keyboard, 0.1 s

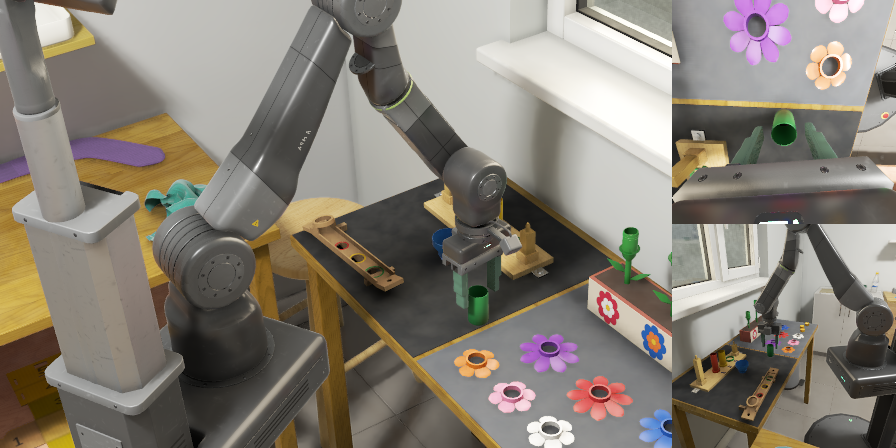R 138 1163 1485, 0 100 0, -80 0 -60, 59. Base. Camera 1966, -5 56 83, 100 9 0

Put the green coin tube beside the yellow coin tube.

> f9 w1
